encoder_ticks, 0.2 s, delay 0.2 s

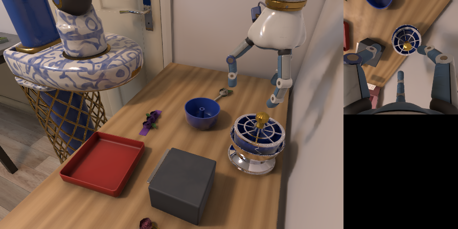R joints 8 48 -5 61 4 73 -14, 638 -108 1022, -2 1 -100, 100 2 -2, 86, tips 0 -56 147, 42 24 147, -42 24 147. Torso joints 582. Base. Camera 643 -525 1256, -35 70 -62, 90 43 -3
2143,2592,1997,2739,2090,2873,1891,86,0,-56,147,42,24,147,-42,24,147,582,0,0,2048

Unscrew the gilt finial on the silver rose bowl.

2131,2647,1987,2711,2104,2840,1960,64,0,-42,147,32,18,147,-32,19,147,582,0,0,2048
